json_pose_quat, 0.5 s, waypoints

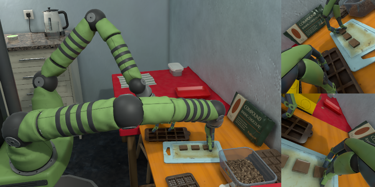R 791 -145 23, 4 -3 -100, 38 92 -1, 18, tips 14 20 147, 23 60 144, 6 47 143. L 607 11 37, 0 0 -100, -99 16 0, 39, tips 16 -2 145, 15 -79 143, 6 -34 81. Camera 373 -1097 718, 12 91 -40, 99 -14 -4
{"right": {"position": [0.791, -0.145, 0.023], "rotation": [0.023, 0.195, 0.981, -0.010], "gripper": 0.018, "thumb": [0.014, 0.020, 0.147], "index": [0.023, 0.060, 0.144], "middle": [0.006, 0.047, 0.143]}, "left": {"position": [0.607, 0.011, 0.037], "rotation": [0.001, 0.650, -0.760, -0.001], "gripper": 0.039, "thumb": [0.016, -0.002, 0.145], "index": [0.015, -0.079, 0.143], "middle": [0.006, -0.034, 0.081]}}

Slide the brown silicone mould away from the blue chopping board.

{"right": {"position": [0.791, -0.145, 0.022], "gripper": 0.002, "thumb": [0.015, 0.030, 0.148], "index": [0.022, 0.052, 0.141], "middle": [0.006, 0.045, 0.142]}, "left": {"position": [0.608, 0.010, 0.021], "rotation": [-0.001, 0.650, -0.760, -0.001], "thumb": [0.015, -0.002, 0.145], "middle": [0.006, -0.033, 0.081]}}
